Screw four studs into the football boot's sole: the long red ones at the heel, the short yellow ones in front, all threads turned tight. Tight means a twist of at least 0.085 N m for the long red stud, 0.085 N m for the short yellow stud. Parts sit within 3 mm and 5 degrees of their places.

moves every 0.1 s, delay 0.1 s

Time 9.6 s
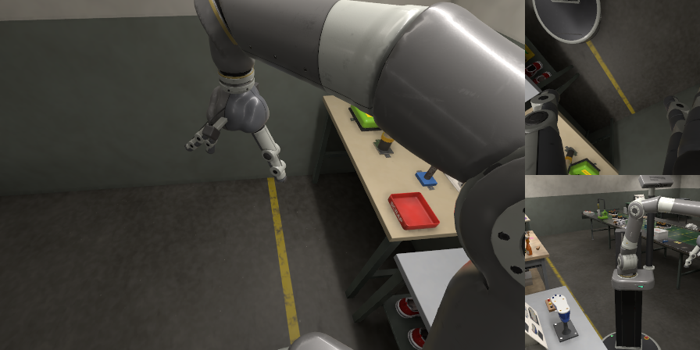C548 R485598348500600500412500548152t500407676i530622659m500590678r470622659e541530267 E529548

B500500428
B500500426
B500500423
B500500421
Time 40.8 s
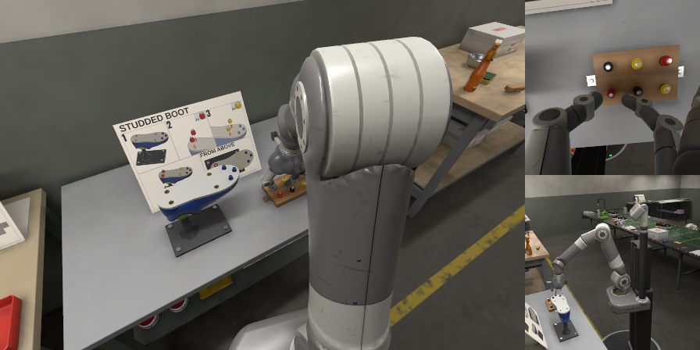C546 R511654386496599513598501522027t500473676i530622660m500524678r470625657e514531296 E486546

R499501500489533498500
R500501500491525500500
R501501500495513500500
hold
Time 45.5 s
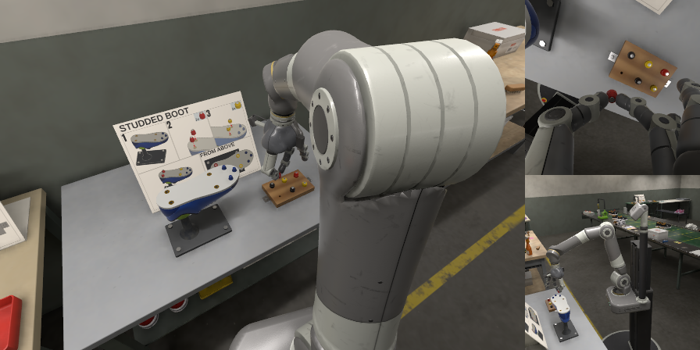C546 R506627377500600501545499589009t500482675i530600674m500514678r470600674e521527282 E486546

R479466474499449499500
R475469473499450499500
R472472473499450500500
R468476473499450500500
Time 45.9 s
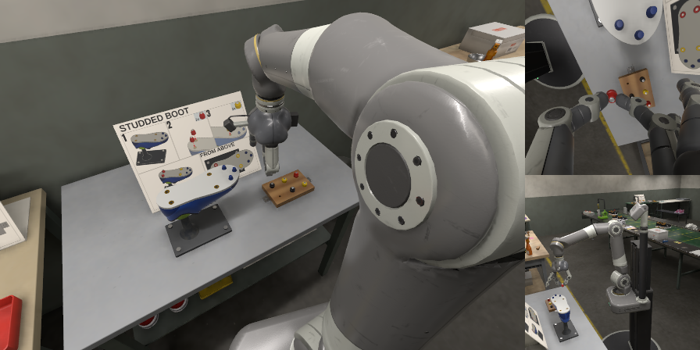C546 R497612366500600502468498595009t500482675i530600674m500514678r470600674e526525271 E486546

R465480473499449499500
R462484475499449499500
R460487477499450499500
R457491479499450500500
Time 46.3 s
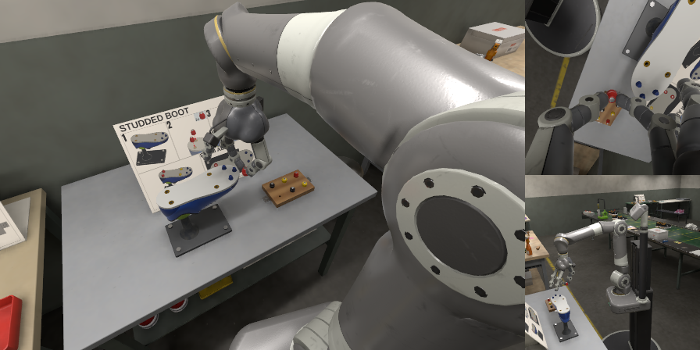C546 R481604354500600501410499544009t500482675i530600674m500514678r470600674e528525267 E486546

R455495482499449500500
R454498486499450500500
R454501489499450500500
R453506493500450500500
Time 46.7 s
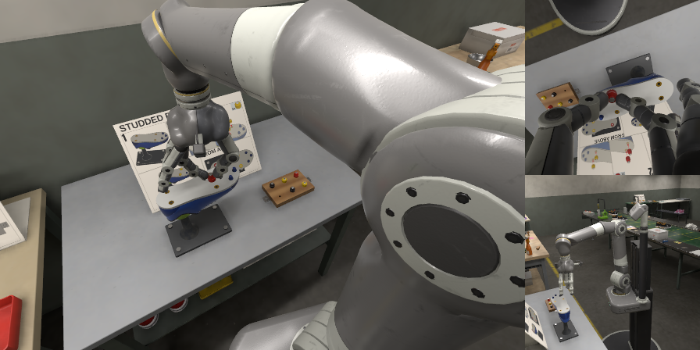C546 R461602347500600500406500467009t500482675i530600674m500514678r470600674e522525271 E486546

R455510496500450501500
R462514499500450501500
R470517500500451501500
R481517501500458501500
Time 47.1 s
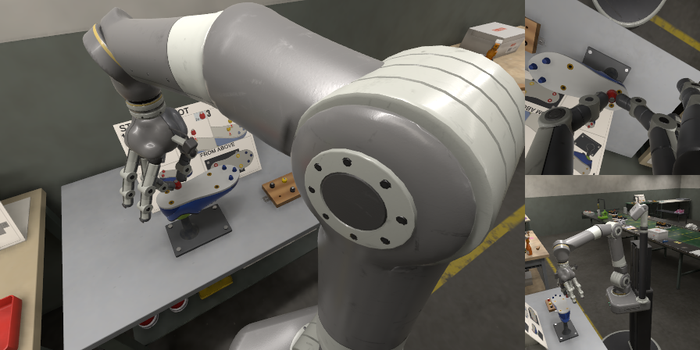C546 R442607345500600500456500410009t500482675i530600674m500514678r470600674e513527279 E486546

R491515501500468501500
R497509501501482501500
R500503500501494500500
hold
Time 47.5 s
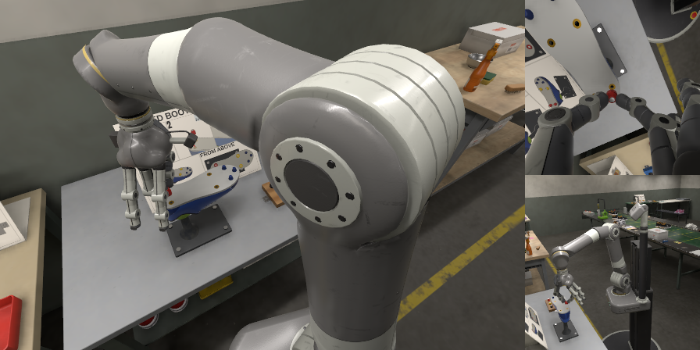C546 R438612346500600500496500400009t500482675i530600674m500514678r470600674e511528280 E486546

hold
R500506500500493501500
R500512499500486501500
R500512499500490500500
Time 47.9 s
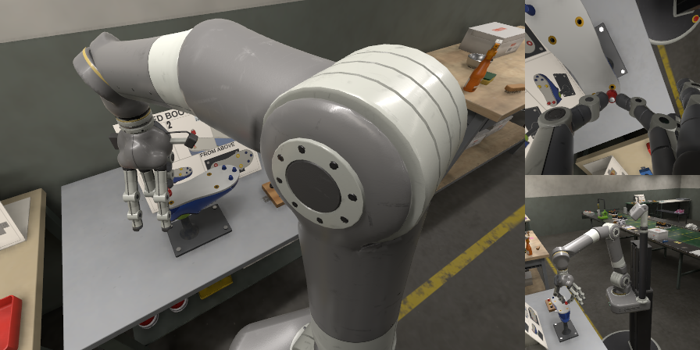C546 R438614345500600500504500400009t500482675i530600674m500514678r470600674e511527280 E486546

R500510500
R500506500
R500504500
hold
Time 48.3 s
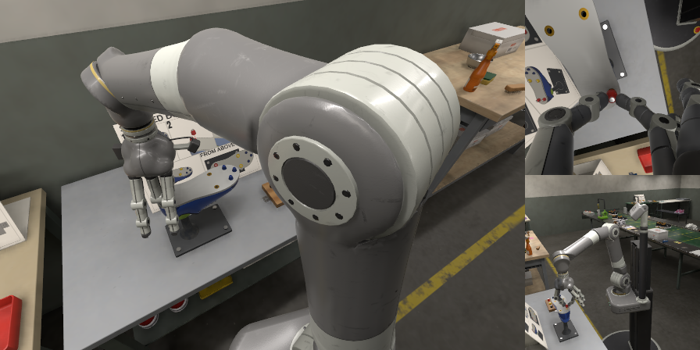C546 R438618345500600500509500400009t500482675i530600674m500514678r470600674e511528281 E486546

hold
hold
R501500499
R500502499
